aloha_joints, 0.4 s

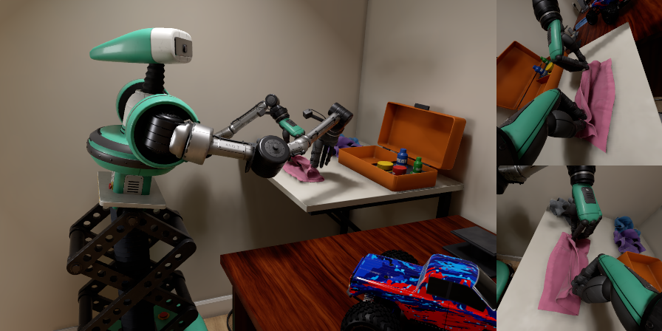R joints 82 15 -46 55 81 -91 -33, 615 -59 54, -25 0 -97, 36 93 -9, 0, tips 15 41 125, 23 51 126, 5 46 124, -12 46 122, -28 49 110. L joints 58 14 -18 86 50 -93 -31, 607 99 46, 4 0 -100, -51 86 -2, 0, tips 14 -42 125, 22 -53 127, 4 -47 124, -13 -47 122, -27 -49 109. Torso joints 189. Base. Camera -102 -1298 498, 33 89 -31, 94 -35 1
[1.009, 0.249, -0.320, 1.505, 0.877, -1.632, -0.542, 0.00, 0.014, -0.042, 0.125, 0.022, -0.053, 0.127, 0.004, -0.047, 0.124, -0.013, -0.047, 0.122, -0.027, -0.049, 0.109, 1.430, 0.269, -0.796, 0.958, 1.406, -1.585, -0.580, 0.00, 0.015, 0.041, 0.125, 0.023, 0.051, 0.126, 0.005, 0.046, 0.124, -0.012, 0.046, 0.122, -0.028, 0.049, 0.110, 0.189, 0.000, 0.000, 0.000]

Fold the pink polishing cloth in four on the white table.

[1.029, 0.246, -0.321, 1.516, 0.855, -1.616, -0.523, 0.00, 0.016, -0.057, 0.119, 0.020, -0.041, 0.123, 0.004, -0.045, 0.124, -0.013, -0.048, 0.122, -0.027, -0.050, 0.109, 1.397, 0.338, -0.781, 1.137, 1.361, -1.520, -0.528, 0.00, 0.016, 0.058, 0.119, 0.020, 0.039, 0.122, 0.004, 0.043, 0.124, -0.012, 0.047, 0.122, -0.027, 0.049, 0.109, 0.189, 0.000, 0.000, 0.000]
